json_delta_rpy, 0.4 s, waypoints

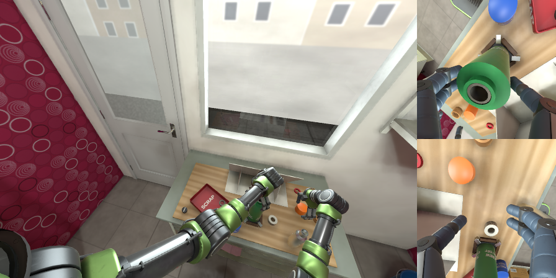R 513 -470 165, 0 0 -100, -100 -9 0, 62, tips 0 -40 145, 12 39 147, -12 39 147. L 518 -232 196, -22 -13 -97, 85 45 -26, 70, tips 0 42 144, 12 -44 146, -12 -46 147. Base. Camera 117 5 982, 75 6 -66, 8 -100 0

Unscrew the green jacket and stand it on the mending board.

{"right": {"position": {"x": 0.7, "y": -0.5, "z": -0.5}, "grip": 0.50, "thumb": {"thumb_x": 0.0, "thumb_y": 0.5, "thumb_z": 0.0}, "index": {"index_x": 0.0, "index_y": 0.8, "index_z": -0.1}, "middle": {"middle_x": 0.0, "middle_y": 0.8, "middle_z": -0.1}}, "left": {"position": {"x": -0.5, "y": 0.3, "z": 1.4}, "rotation": {"roll": 0.0, "pitch": 0.2, "yaw": 58.9}, "grip": 0.43, "thumb": {"thumb_x": 0.0, "thumb_y": -28.0, "thumb_z": -5.0}, "index": {"index_x": 0.0, "index_y": 24.0, "index_z": -3.0}, "middle": {"middle_x": 0.0, "middle_y": 25.9, "middle_z": -4.0}}, "base": {"forward": 0.1, "left": 0.1, "turn_left": 0.0}}
